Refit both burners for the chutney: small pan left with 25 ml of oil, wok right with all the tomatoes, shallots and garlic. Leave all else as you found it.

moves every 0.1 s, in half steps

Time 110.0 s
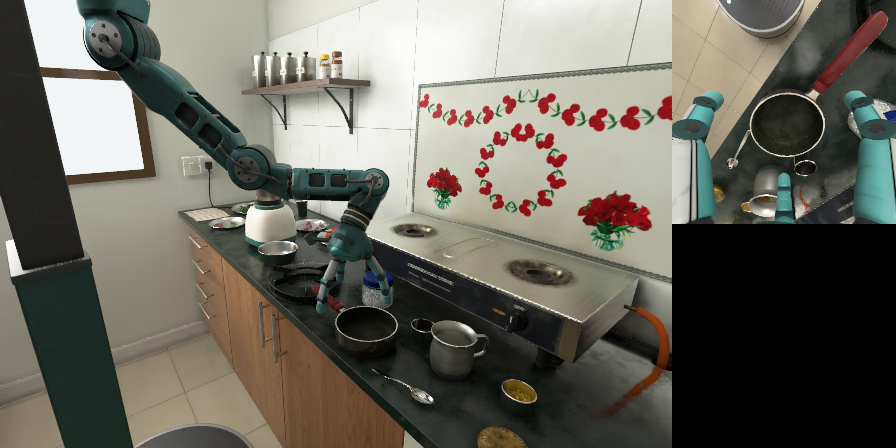C518 R512594423500600500572500569148t500416653i573542653m427542653e460526438

hold
R508496498496504495500
R519490493492512486500
R536480486487524475500
R551468480481536462500
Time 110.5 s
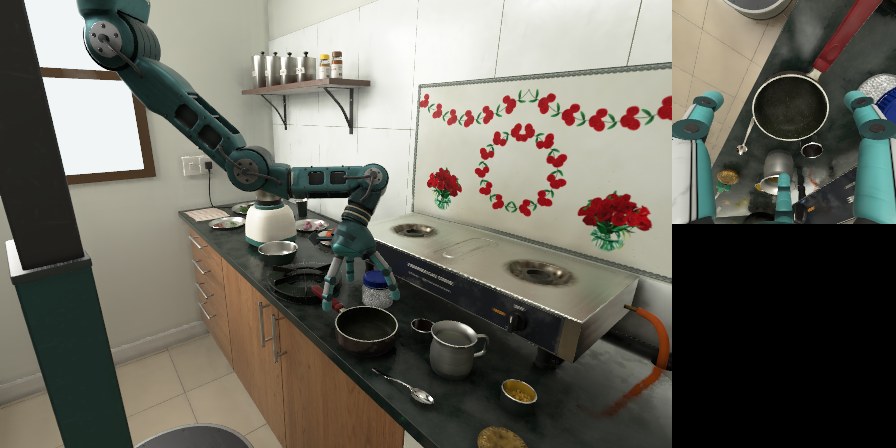C518 R518591420513599492580494560148t500416653i573542653m427542653e459527438

R558456476479544454500
R553450473481546451500
R548440470484548448500
R543432468485552446500
R537426469487552443500
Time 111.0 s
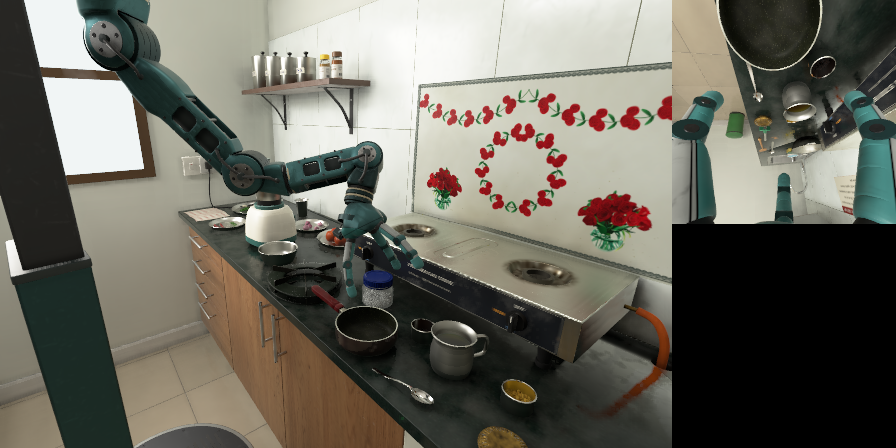C518 R532574412546580462589460523148t500416653i573542653m427542653e456529439

R533424470488550441500
R526426474491546444500
R521430478495540450500
R511430478498542449500
R504422476503546441500
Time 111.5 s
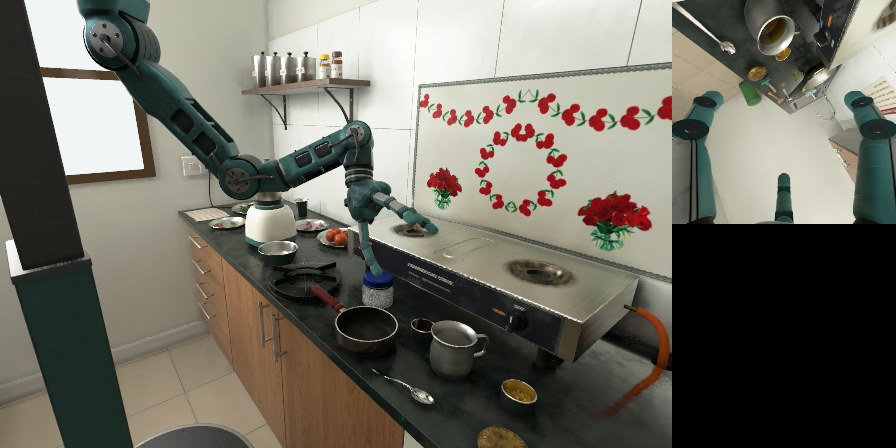C518 R538554404558550436561421493148t500416653i573542653m427542653e453532440

R494416477506550436500
R486414479509550433500
R479424483512546437500
R476436488513542442500
R475446490515538448500
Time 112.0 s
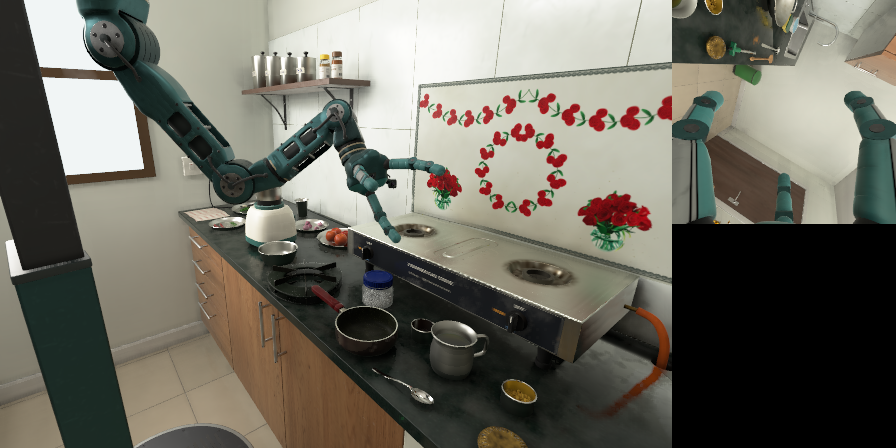C518 R533533399548527416501405469148t500416653i573542653m427542653e450534441

R473452493517534450500
R468454496521536447500
R462450498527538439500
R459454501533538437500
R458460505535536439500
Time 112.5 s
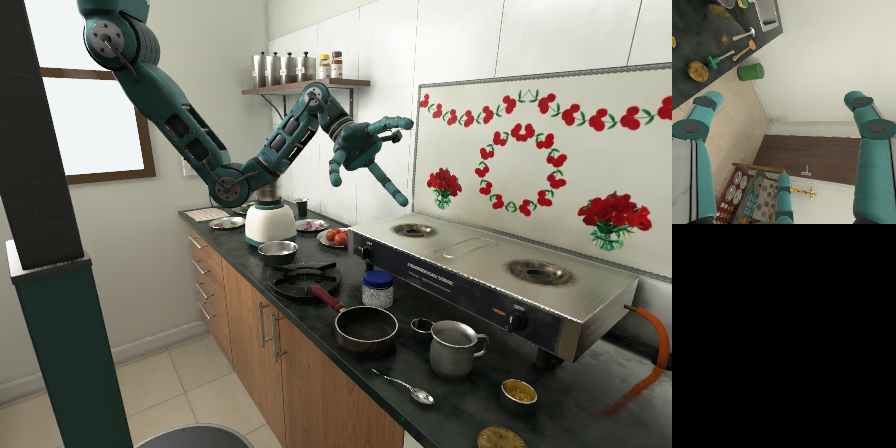C518 R523520398532529410442430458148t500416653i573542653m427542653e447537442

R461466509536532441500
R466470511536530443500
R469476515537526446500
R472478518538522448500
R474478519540518448500
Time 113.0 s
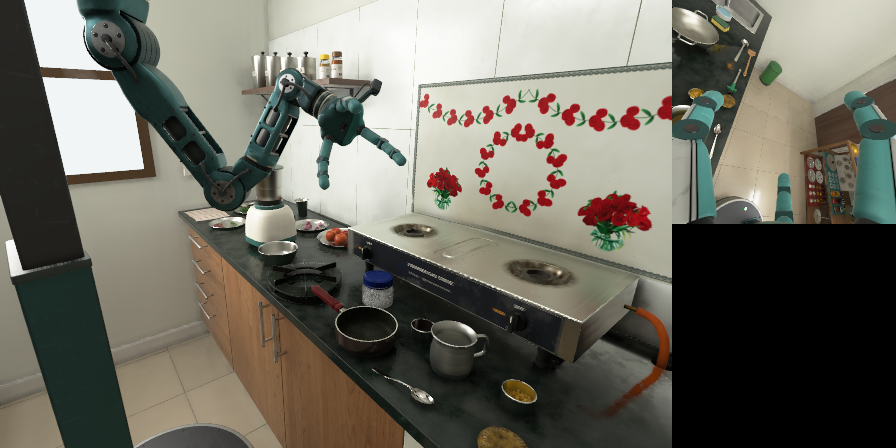C518 R514514402529545416409485461148t500416653i573542653m427542653e443539443

R475474523543518445500
R478476525542514447500
R483480523536510457500
R489484520527506468500
R493486514520504476500
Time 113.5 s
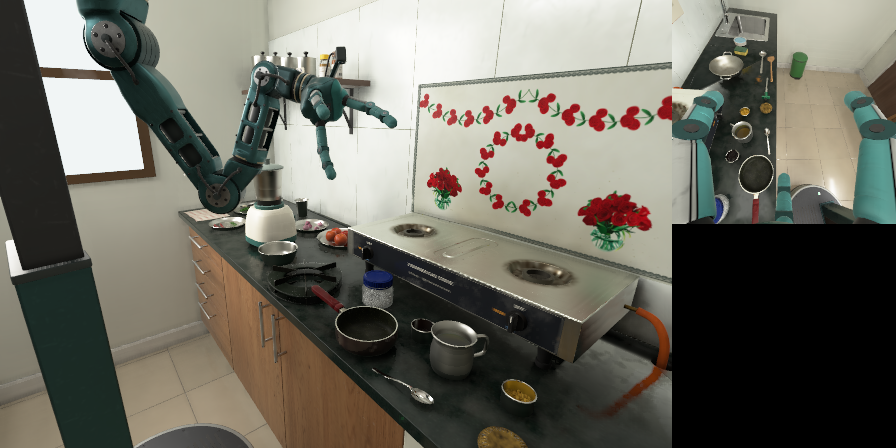C518 R510508409542556429410534473148t500416653i573542653m427542653e440540443

R496492507513502486500
R499496502
hold
R500500500500500500500
hold
B500500502
B501500507
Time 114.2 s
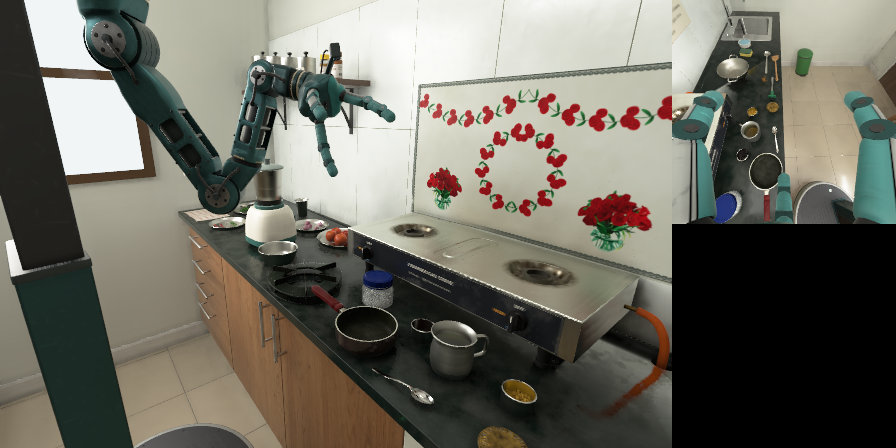C518 R510508410544558431411538475148t500416653i573542653m427542653e440541443

B502500515
B503500523
R501500504 B504500531
B505500538
B506500544
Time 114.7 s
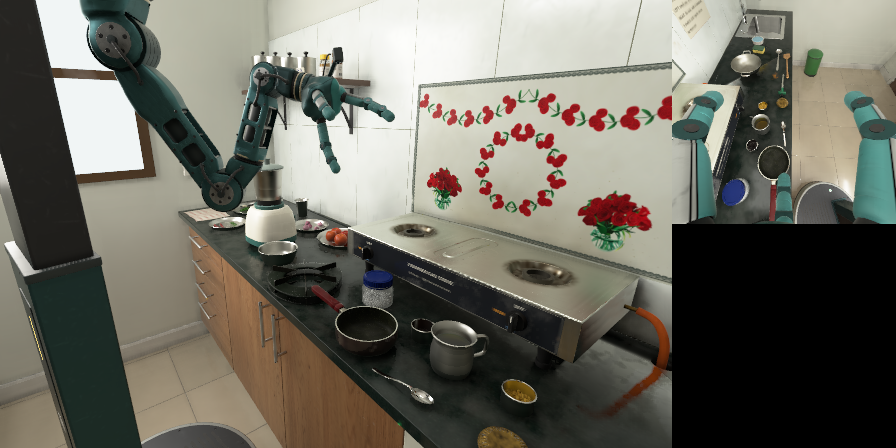C518 R512508423551558436414538467148t500416653i573542653m427542653e439541450

B507500550
B508500556
R501500502 B509500562
B509501567
B510501572
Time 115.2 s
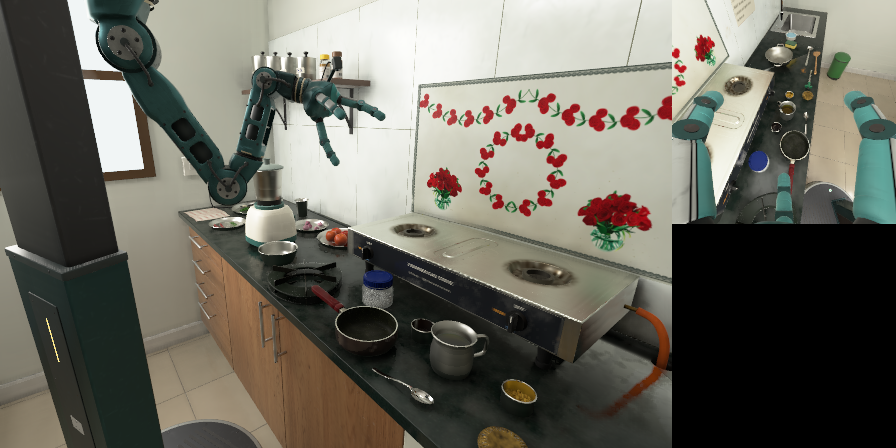C518 R513508454563558448423538449148t500416653i573542653m427542653e436541464

B510501575
B511501578
R498500501 B511501581
B512501583
B512501584
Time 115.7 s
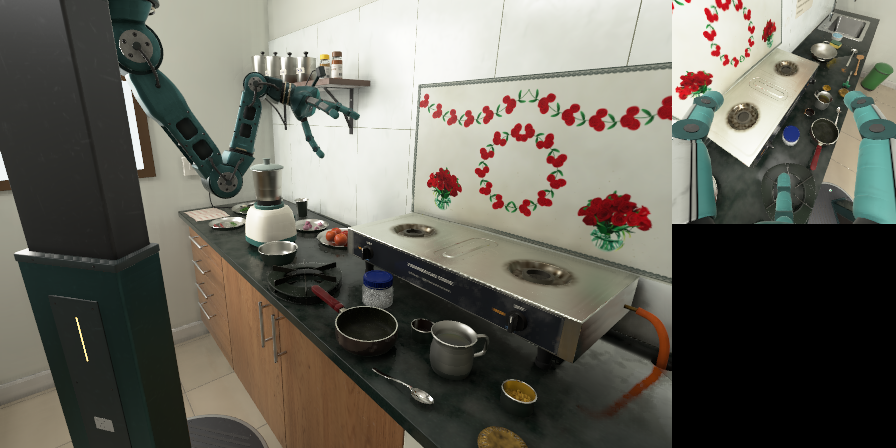C518 R503508495575558469441538429148t500416653i573542653m427542653e426541482

B512501585
B511501585
B511501585
B511501584
B511501581
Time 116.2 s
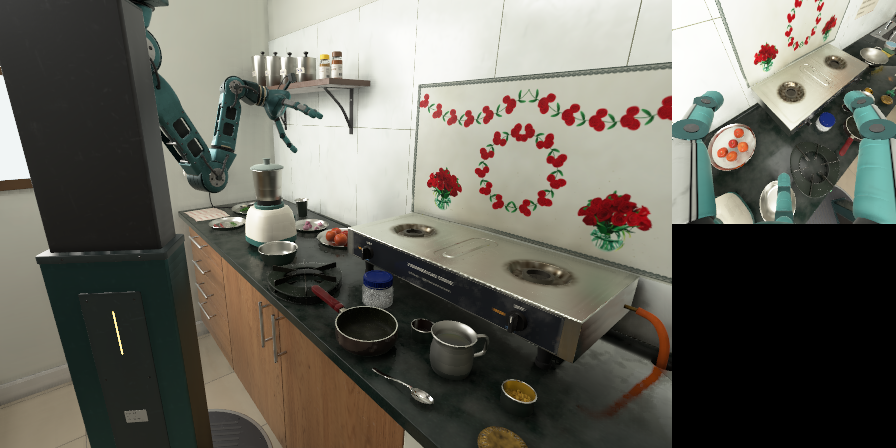C518 R480508533582558494466538414148t500416653i573542653m427542653e411541497

B511501578
B511501574
B510501570
B509501566
B508501561
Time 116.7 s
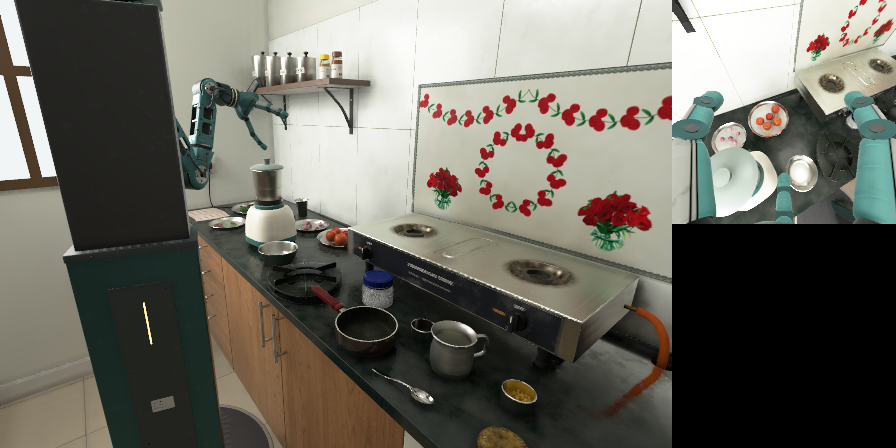C518 R451508560580558516491538408148t500416653i573542653m427542653e394541506

B507501556
B507501549
B506501543
B505501536
R502500499 B504501530
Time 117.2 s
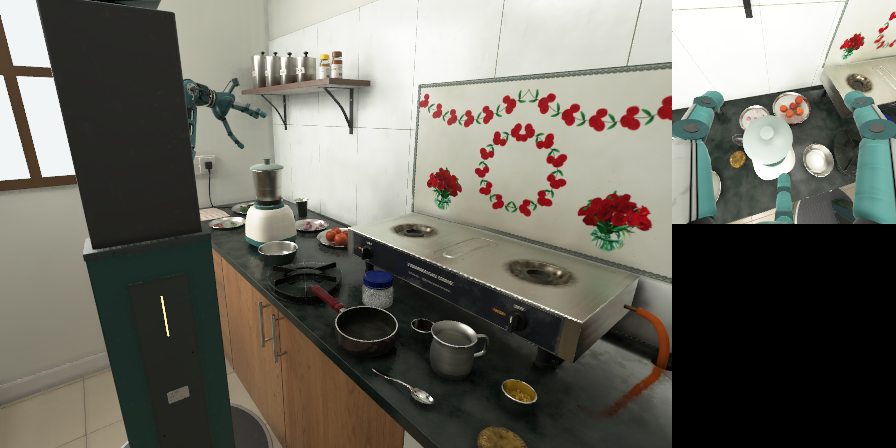C518 R428508572576558530508538408148t500416653i573542653m427542653e382541509

B503500522
B502500514
R504498499 B501500507
hold
R502500499
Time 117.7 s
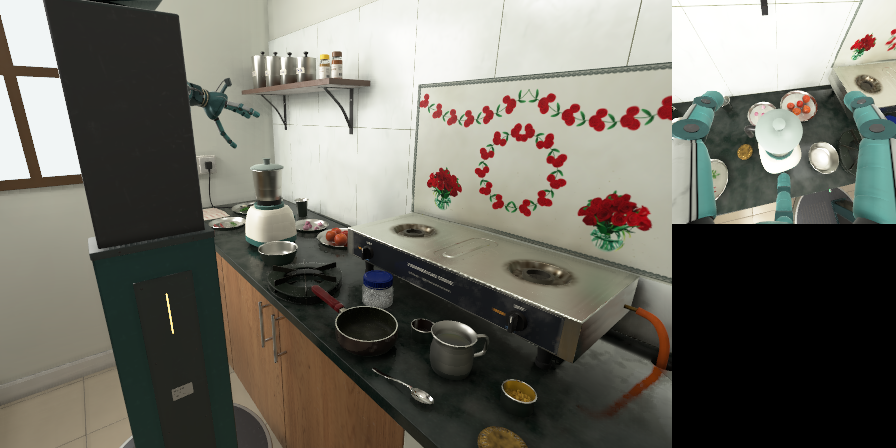C518 R422508574574558534512538408148t500416653i573542653m427542653e379541510

hold
hold
hold
B502500500
B508500500
B516500500
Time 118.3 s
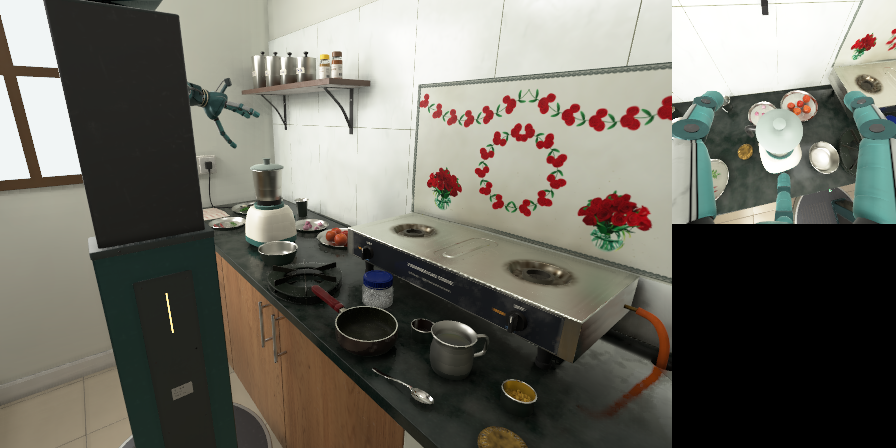C518 R422507575574558534512539409148t500416653i573542653m427542653e378541511

B524500499
B531500499
B538500499
B544500499
B550500499
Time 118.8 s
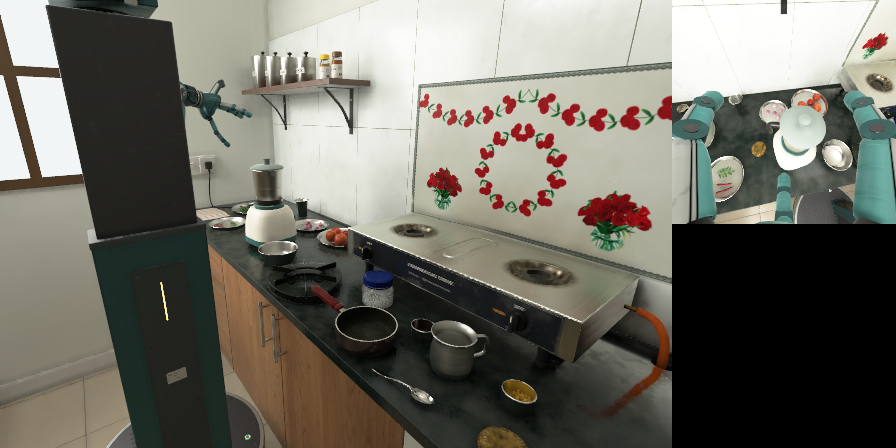C518 R411508590574558534512538409148t500416653i573542653m427542653e368541525

B555500499
B560500500
B565500501
B567500501
B570500501
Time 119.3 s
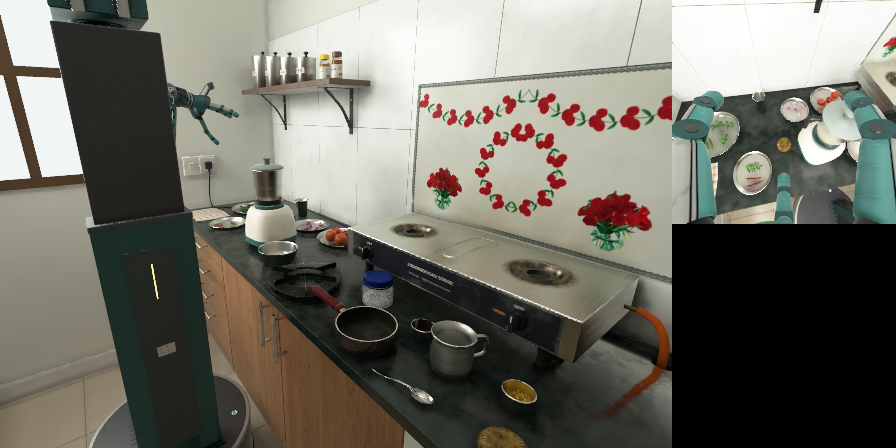C518 R392508616574558534512538409148t500416653i573542653m427542653e348541552

B572500501
B573500501
B572500501
B571500502
B570500502
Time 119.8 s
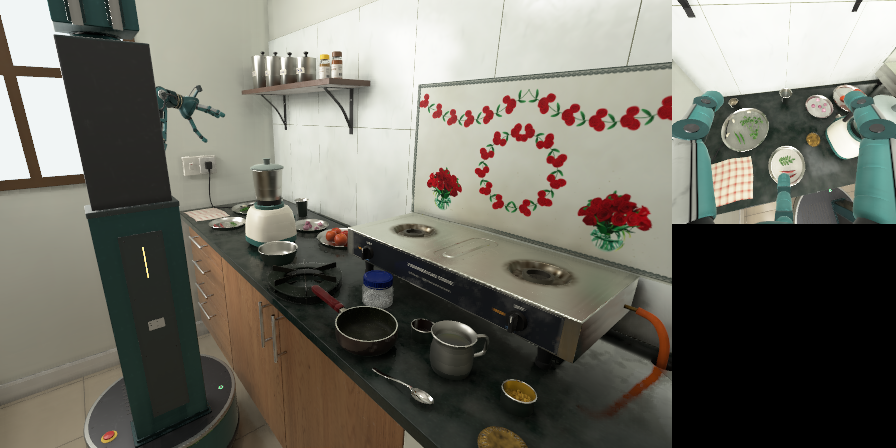C518 R368508648574558534513538409148t500416653i573542653m427542653e325541583

B569500501
B565500501
B561500501
B557500501
B551500501
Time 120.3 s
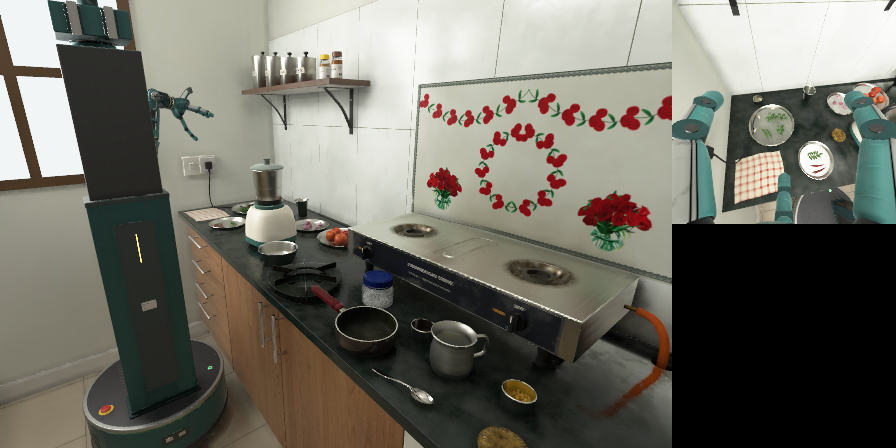C518 R347508676574558535513538409148t500416653i573542653m427542653e305541611

B545500501
B539500501
B532500500
B525500500
B518500500
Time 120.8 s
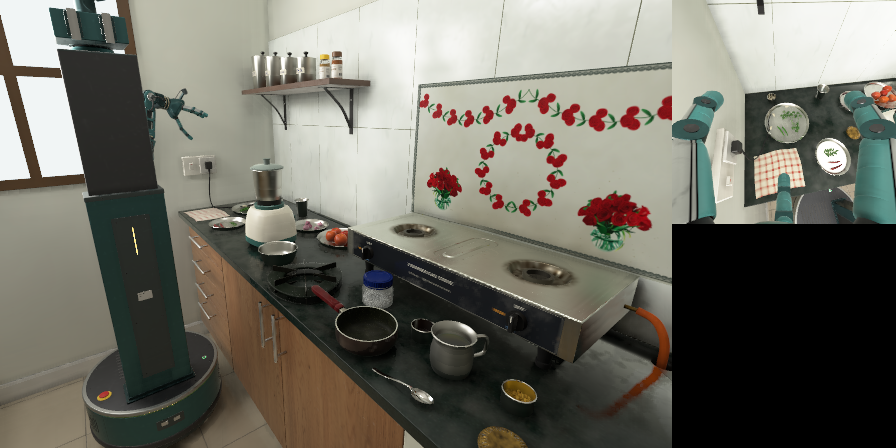C518 R335508692574558535513538409148t500416653i573542653m427542653e293541627

B511500500
hold
hold
hold
hold
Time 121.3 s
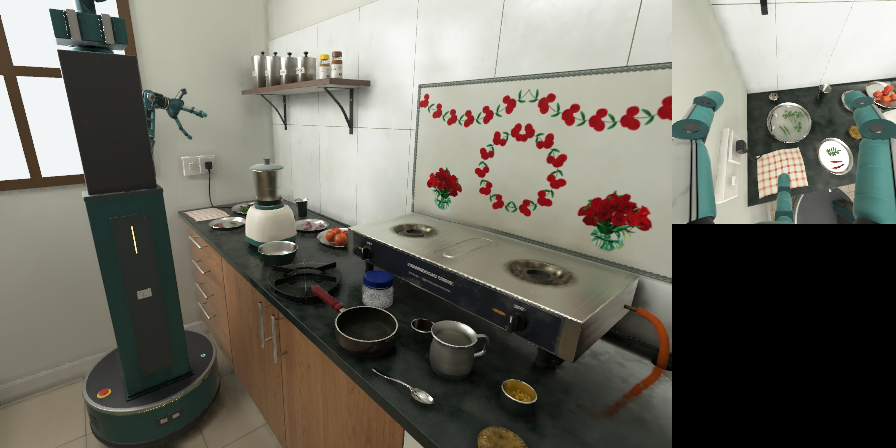C518 R334508694574558535513538409148t500416653i573542653m427542653e292541629

hold
hold
hold
hold
hold
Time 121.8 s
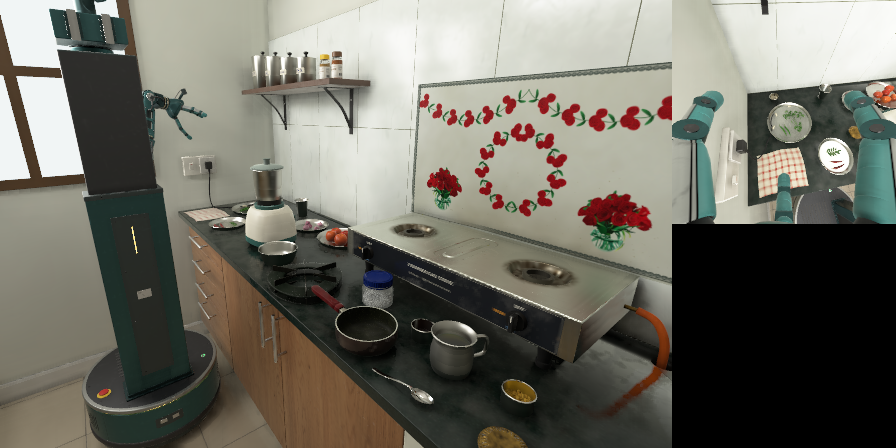C518 R334508694574558535513538409148t500416653i573542653m427542653e292541629

R501520504488502503500t500504500i496498500m504498500
R499546513475502507500t500510500i492495500m509495500
R502568516458502507500t500512500i490494500m510494500
R508580512446504508500t500510500i491495500m509495500
R514580505439504506500t500507500i491495500m509495500
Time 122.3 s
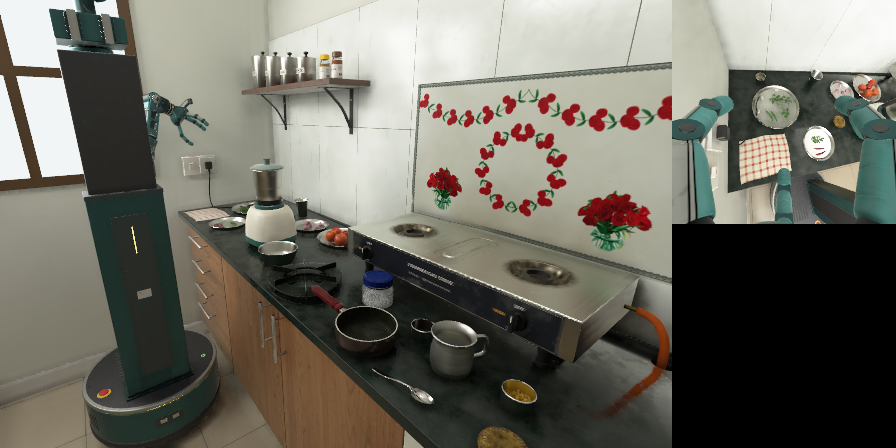C518 R335521696571568515510512401127t500428653i562536653m438536653e292538633

R520574497437502505500t500505500i491495500m509495500
R526562491435500503500t500505500i491495500m509495500
R533550485436496501500t500506500i492495500m508495500
R545538482436492501500t500507500i496498500m504498500
R555530481434488501500t500508500i497498500m503498500
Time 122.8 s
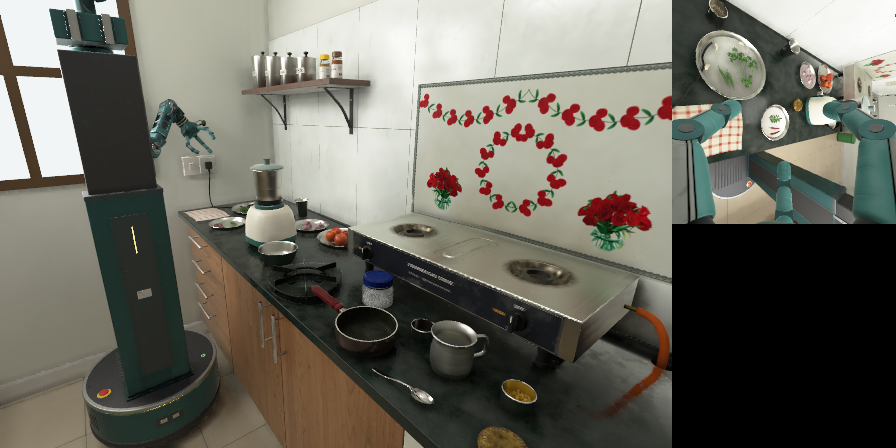C518 R343537692571566474511453412103t500437653i551529653m449529653e296533641

R565520487436482501500t500499500i496498500m504498500
R575514492440476500500t500506500i485491499m515491499
R589508499442470501500t500501500i499500500m501500500
R600504502445466504500t500504500i498499500m502499500
R606506502446462508500i507504500m493504500
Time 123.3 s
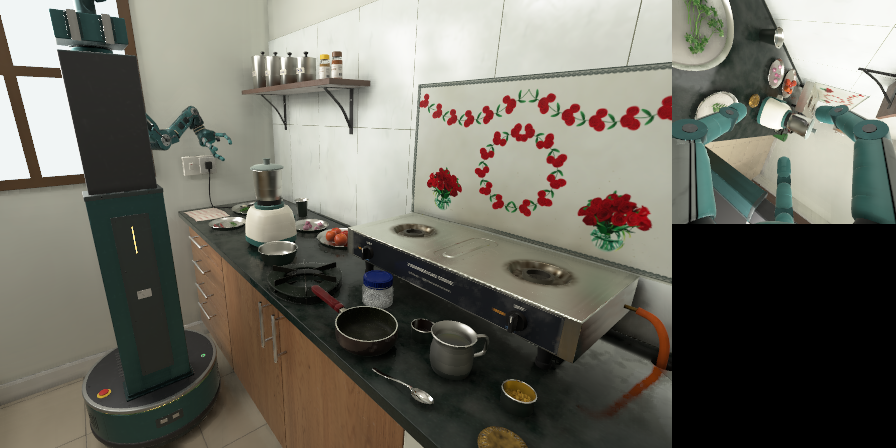C518 R365540690579546459527414456091t500442653i545526653m456526653e307524647

R609508497445458513500
R606510492448456516500
R598512488453458519500
R592516481457458524500
R589518476458458528500
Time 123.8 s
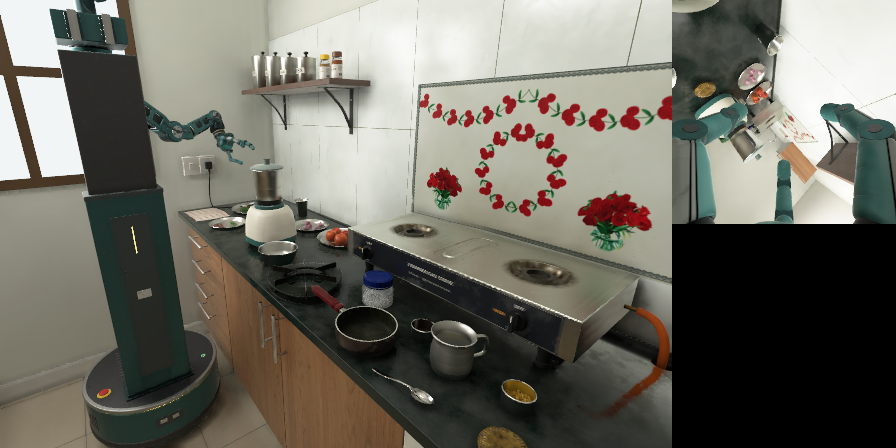C518 R393543687586542471547413513096t500443653i548528653m452528653e321516649

R586522466459456532500
R584526459459454538500
R572528453463456539500
R561526450467460540500
R550526441470460543500
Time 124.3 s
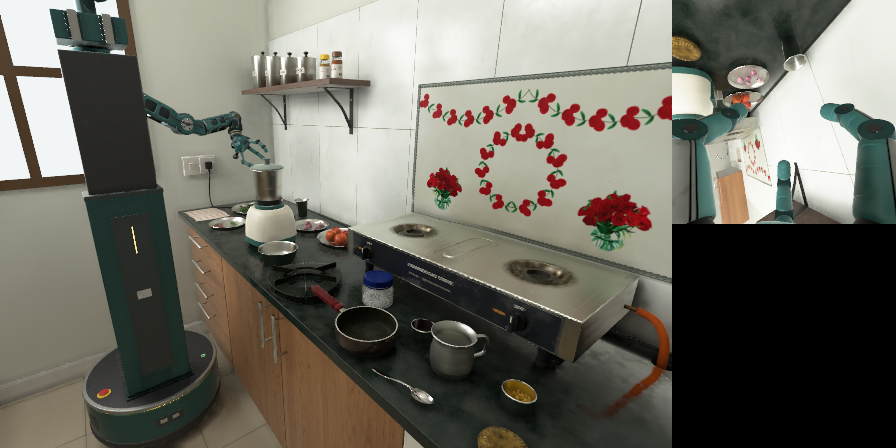C518 R414551676577563485557444560096t500443653i548528653m452528652e337507645

R544526432474458549500
R535526422477458552500
R527522416479458553500
R516518413483460552500
R507512411487462551500
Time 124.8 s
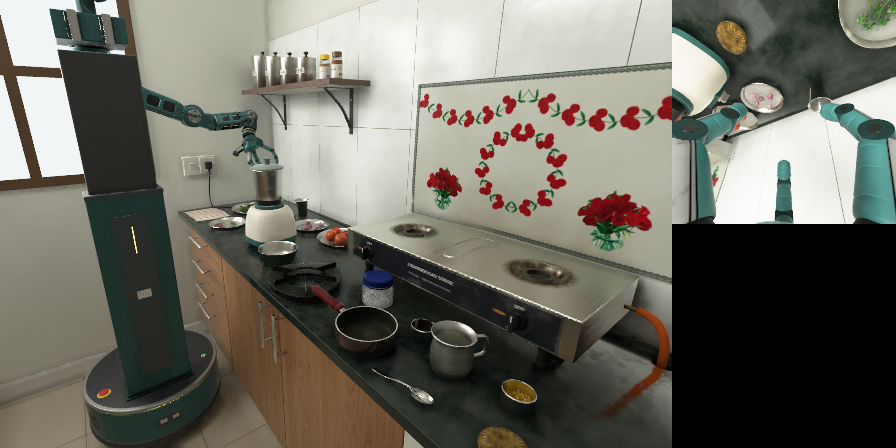C518 R421558656544590494544485588096t500443653i549528653m452528652e351500635

R496504408489464553500
R491500405492464554500
R487494412495468549500
R485492423499474542500
R487492443500482531500
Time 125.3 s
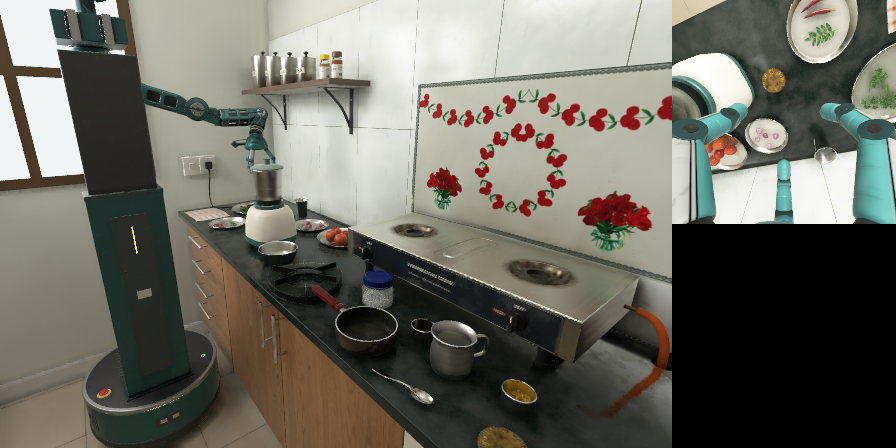C518 R418558632502600496517504598096t500443653i549528653m452528652e361493623

R490492463499488521500
R493494481499492511500
hold
R498500501500500500500
hold
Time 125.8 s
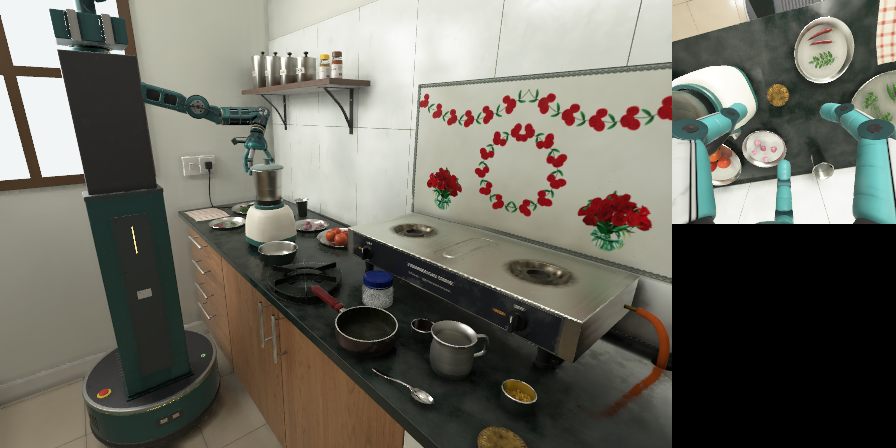C518 R417557627492600495511506599096t500443653i549528653m452528652e363491621

R500502500
R500506500e501500502
R500516500e501514502
R501528502e500528500
R501540502e501538502
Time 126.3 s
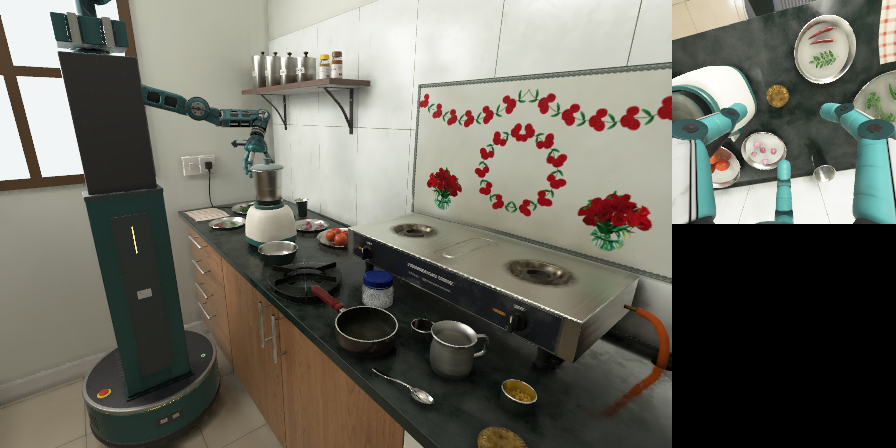C518 R416561627492600495511505599096t500443653i549528653m452528652e363494621

R500548500e502538501
R500552500e504526501
R500546500e502530501
R500540500e500536500
R500538500e500540500
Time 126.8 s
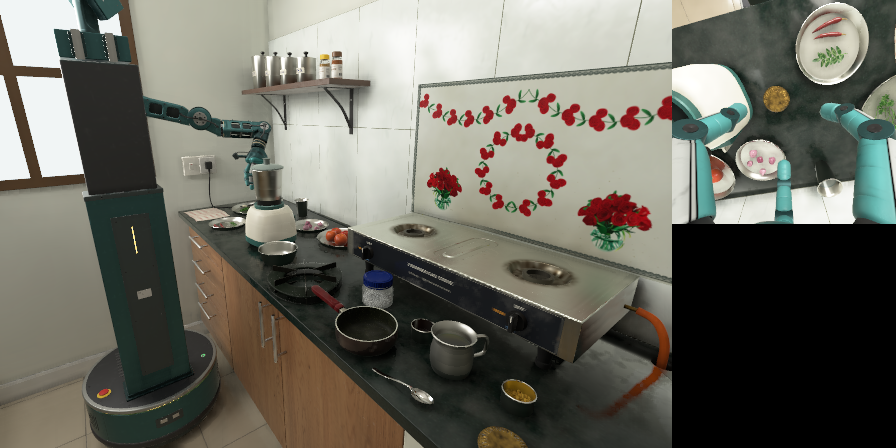C518 R416573627492600495511505599096t500443653i549528653m452528652e364503621

R500542500e500540500
R500542500e500544500
R500544500e500542500
R500544500e500544500
R500546500e500544500
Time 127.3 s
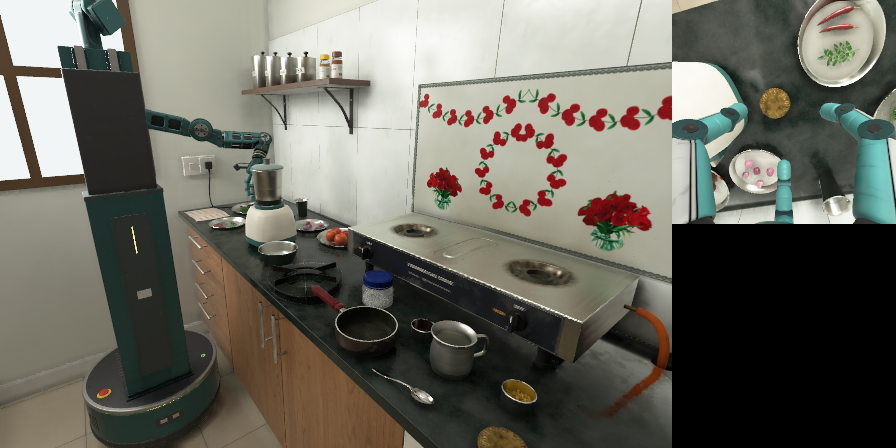C518 R417585627492600495511505599096t500443653i549528653m452528652e364515621

R500546500e500546500
R500544500e500548500
R500544500e500546500
R499546498e500546500
R500540500e498550499
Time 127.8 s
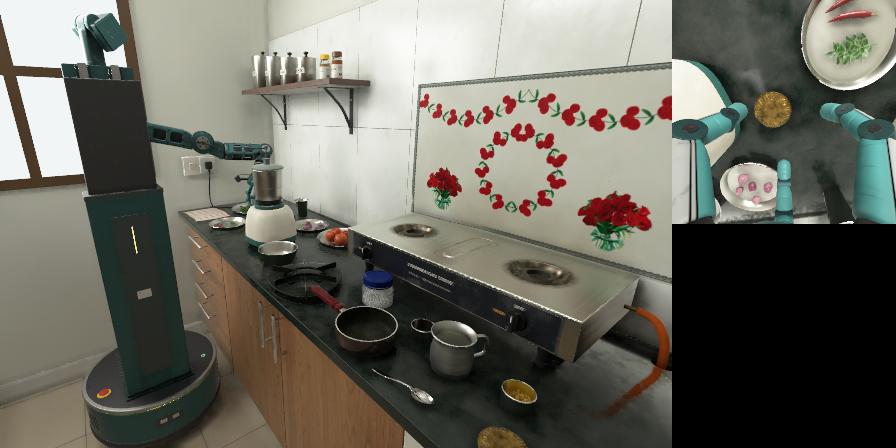C518 R417597627492600495511505599096t500443653i549528653m452528652e364527621

R500530500e496558499
R500520500e496544499
hold
hold
hold
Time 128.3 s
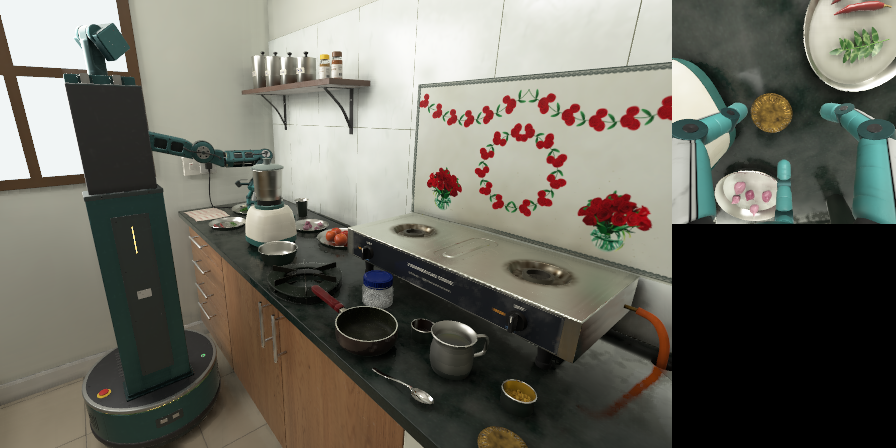C518 R417602627492600495511506599096t500443653i549528653m452528652e363536621

hold
R499504498
R506520490500506494500
R509538479503510487500
R512554474504510484500
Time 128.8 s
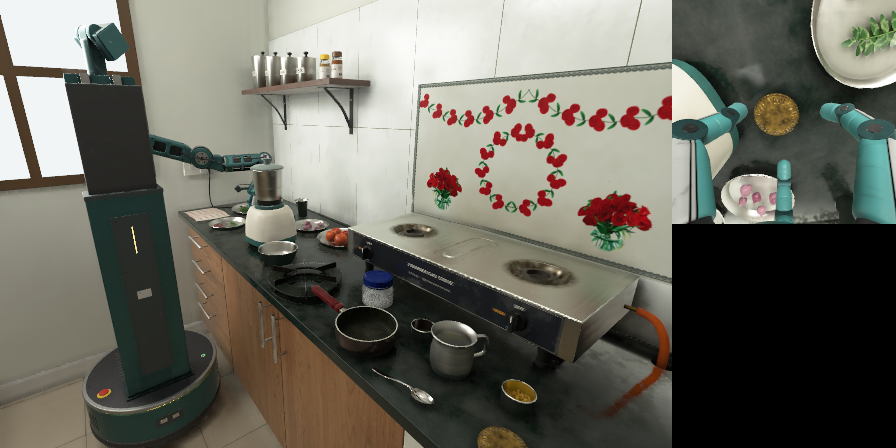C518 R418607624498600497516504599096t500443653i549528653m452528652e362541619

R510560477506508484500
R507554486503506489500
R502544493501502496500
R502528499
R500518500
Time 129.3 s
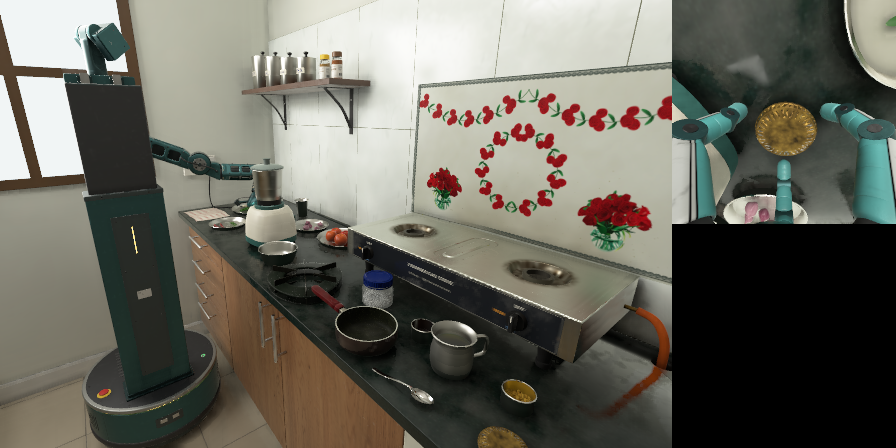C518 R420619622504600499519500598096t500443653i549528653m452528652e361547616

R500508500
hold
R500500500
hold
hold
Rt500502500i498499500m502499500
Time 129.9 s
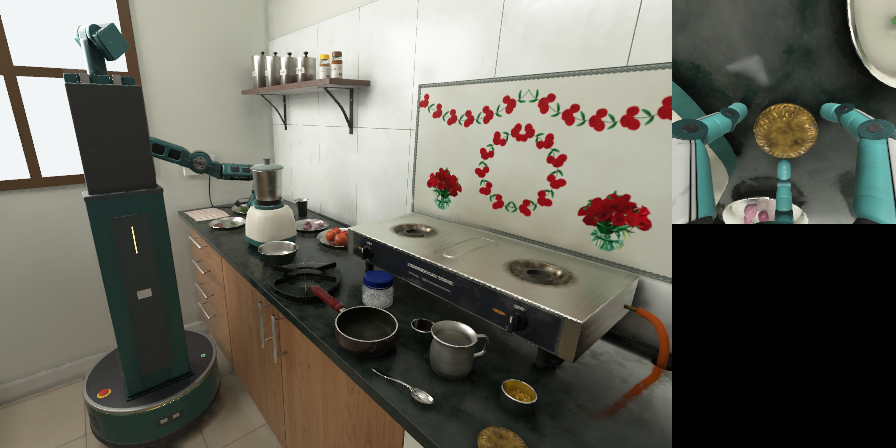C518 R420620622504600499519500598096t500443653i548528653m452528652e361546616

Rt500504500i496498500m504498500
hold
Rt500504500i496498500m504498500
Rt500504500i496498500m504498500
Rt500504500i496498500m504498500
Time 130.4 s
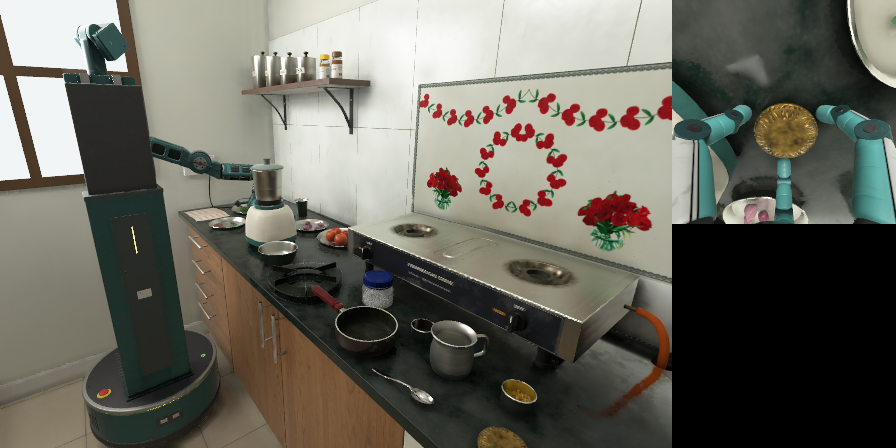C518 R420620622504600499519500598084t500449653i543525653m457525652e361546616

Rt500505500i496498500m504498500
Rt500505500i496497500m504497500
Rt500505500i496497500m504497500
Rt500505500i496497500m504497500
Rt500506500i500500499m504497500
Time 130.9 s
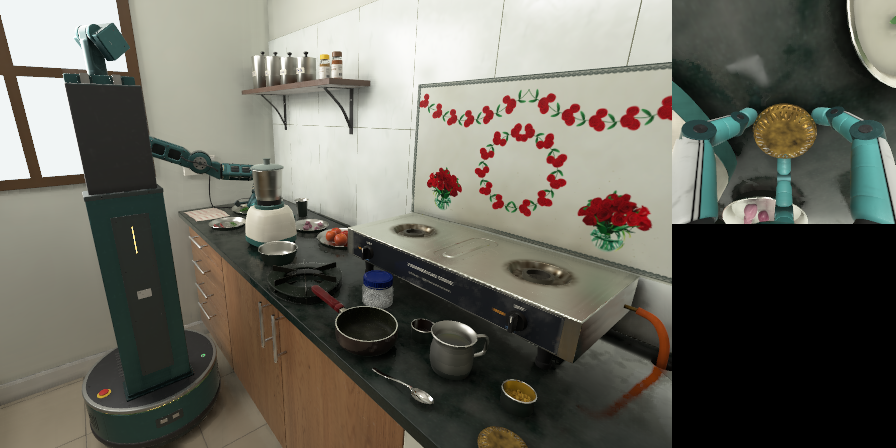C518 R420620622504600499519500598071t500456653i539522653m462522653e361546616

Rt500506500i501501500m504497500
Rt500500499m504497500
Rt500502499i499499500m501499500
R500500500t500506498i493496499m506497498
Rt500510498i488493498m510494497
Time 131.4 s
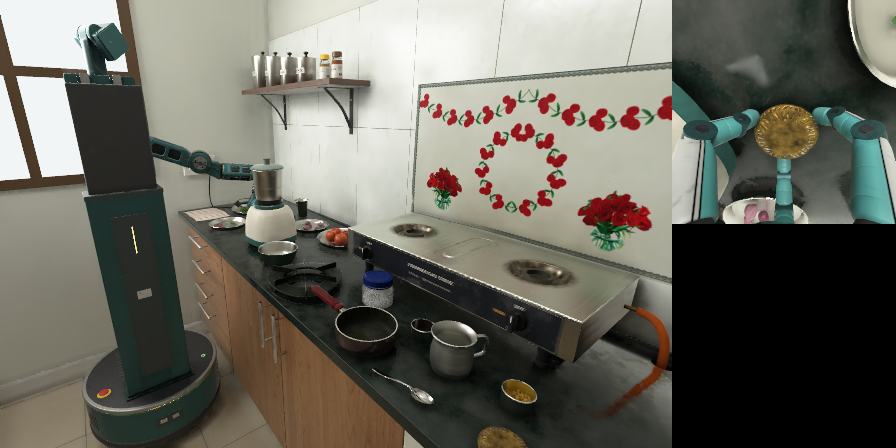C518 R420620622504600499519500598068t500459652i539523652m465520652e361546616

Rt500512497i486492497m513492496
Rt500511498
hold
hold
R498490507
R493478512499502502500
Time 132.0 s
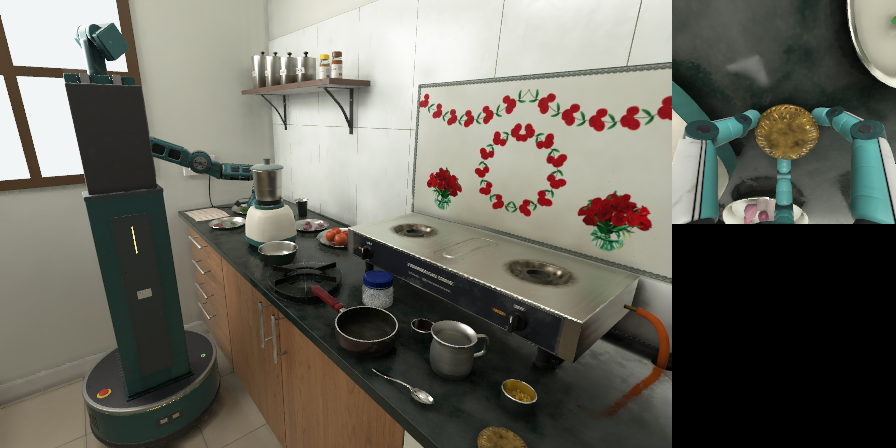C518 R420619622504600499519500598066t500460652i539522652m466520652e361546616

R479468514496508509500
R472458518497516513500
R493452535507524502500
R522448550515530488500
R541446553521540478500
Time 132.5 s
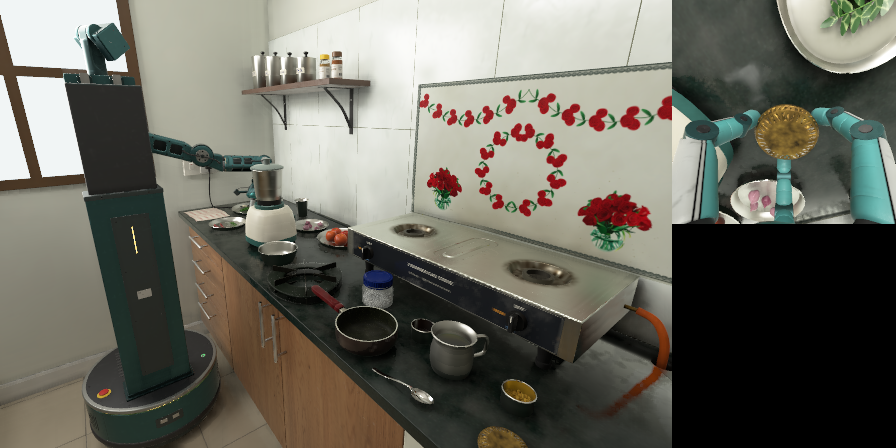C518 R418608630503600502535497594066t500460652i539522652m466520652e363538620

R549444549524548475500
R547448537525554477500
R542454526523556479500
R536460517521558484500
R528468511518558491500
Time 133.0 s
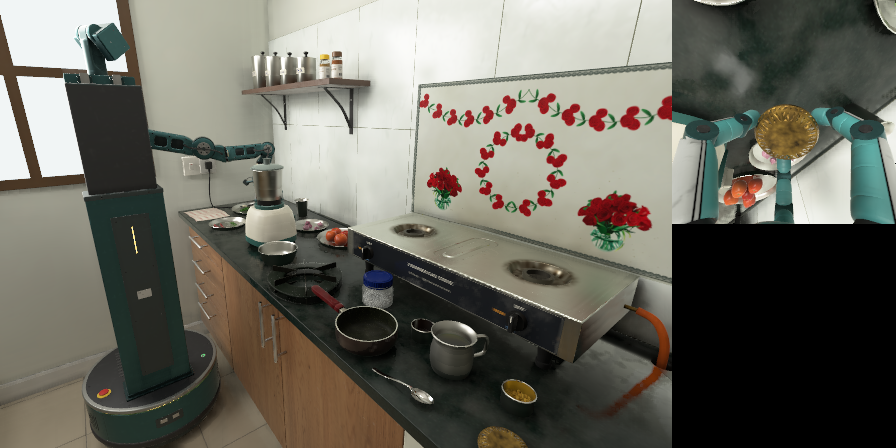C518 R430596640528595514572470563066t500460652i539522652m466520652e366531618

R524472506517560493500
R518476499516562498500
R511482493515562502500
R502488491514562507500
R492498488511562511500i486494497
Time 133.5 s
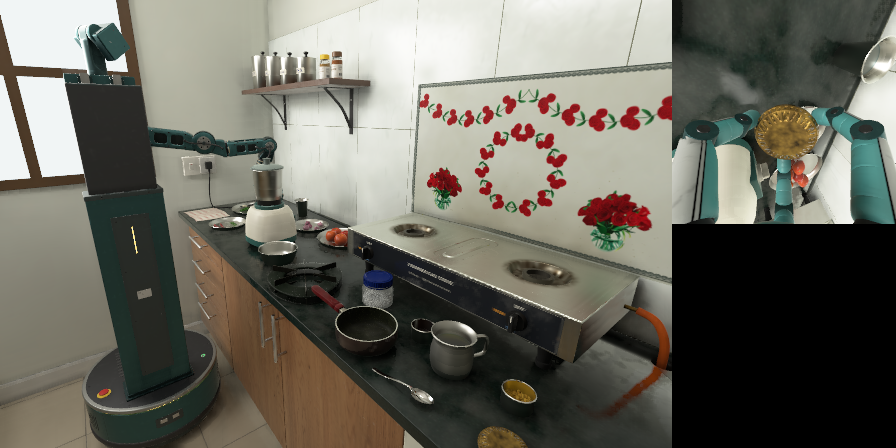C518 R435590640535593509593464509066t500460652i539522652m466520652e368526615

R488500487508560514500i486494497
R484502486507560517500i486494497
R480502489507560517500i486494497
R480500489507560519500i486494497
R481496493507560519500i486494497
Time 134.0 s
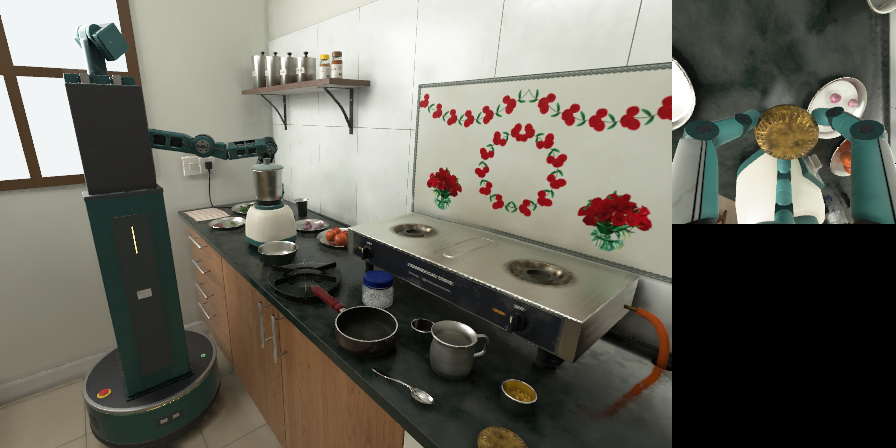C518 R430591636522597498587479455066t500460652i539522652m466520652e369529611

R480492495507560519500i486494497
R474496497505560519500i486494497
R470496498506560521500t500510497i489496498m511494497
R464500497506560521500i489496498
R453506496505562519500i489496498
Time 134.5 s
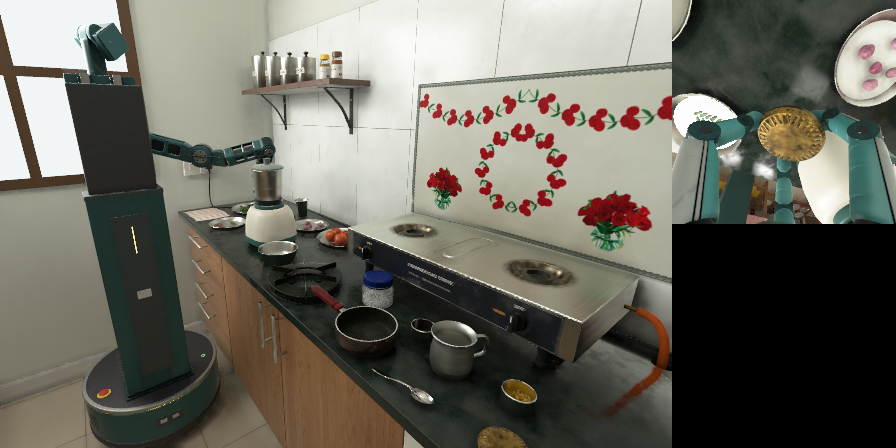C518 R422590636502600497551496414058t500464652i534520651m469518651e367540607

R444512492502560516500t500510498i489496498
R436516486502554506500i489496498
R435518480499548498500i489496498
R431518473498546494500i489496498
R426514462499546488500i489496498
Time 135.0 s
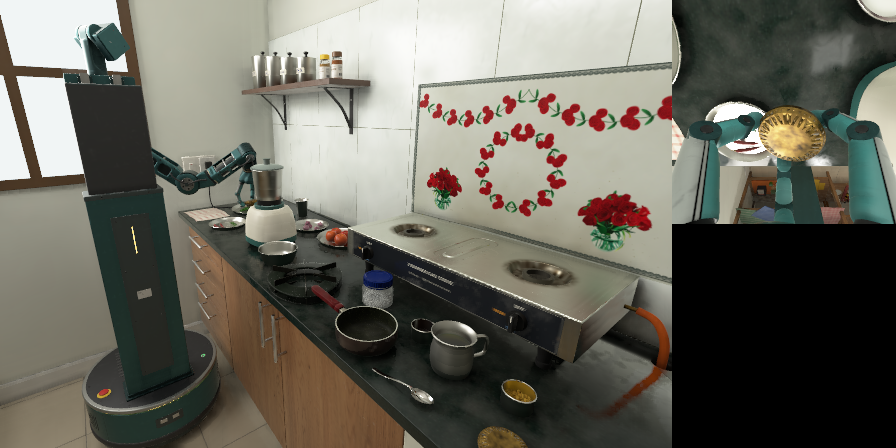C518 R406595631497600499504499400058t500464652i534520652m469518651e351567602

R418510452498546484500i489496497
R411502441500550484500i489496497
R410496435500552485500i488496497
R409492431503556489500i489496498m510493498
R413488432508558492500i489496498m510493498
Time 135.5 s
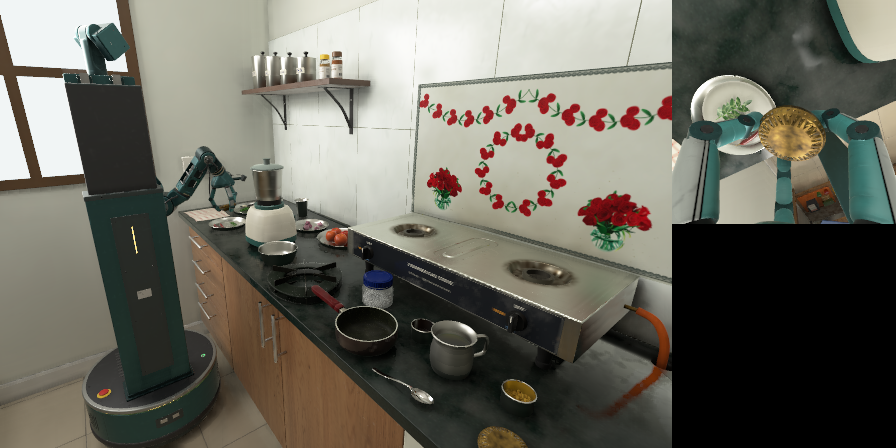C518 R382595616510599498458503409058t500464652i534520652m469518651e325588594

R427486443512554497500i489496497m510493497
R442488456513548503500i488496497m511493497
R461492469512536505500i488496498m511493497
R476494482507526504500i489497498m511493497
R489496491503514503500i489497498m511493497
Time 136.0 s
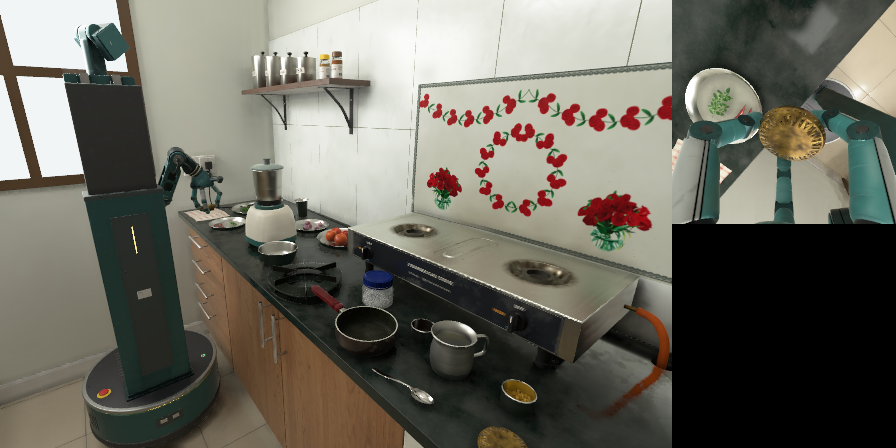C518 R368593606511599505427512433058t500464652i534520652m469518652e312593589

Ri488497497
Ri488497497m511493496
Ri488497497m511493496
Ri489497497m511493496
Ri489497498m511493497 B498500500
